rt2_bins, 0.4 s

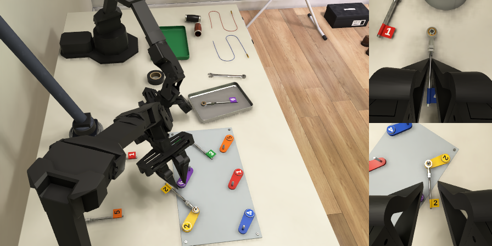R 250 -219 77, 26 -39 -88, -80 -60 3, 24. L 163 25 13, -54 -18 -82, -28 96 -3, 5. Camera 204 -652 801, 9 65 -75, 99 -12 1

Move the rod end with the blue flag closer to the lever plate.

0 128 128 128 128 128 128 163 128 128 128 129 128 128 167
